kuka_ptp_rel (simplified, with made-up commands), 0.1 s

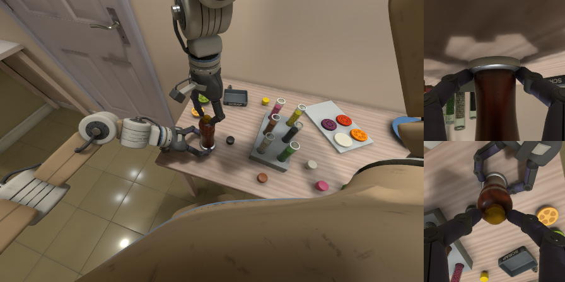R joints 127 7 -105 103 -71 32 161, 346 -87 159, 0 1 -100, 90 44 0, 29, tips 0 -23 146, 0 23 147. L joints 50 15 -58 97 -61 -15 -37, 346 -79 18, 0 -79 -61, 100 -1 1, 49, tips 0 33 146, 0 -33 147. Torso joints 467. Base. Head -18 59. Camera 88 -20 471, 49 -16 -86, -30 -95 0

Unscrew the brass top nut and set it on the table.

L: GRIP(46.5)
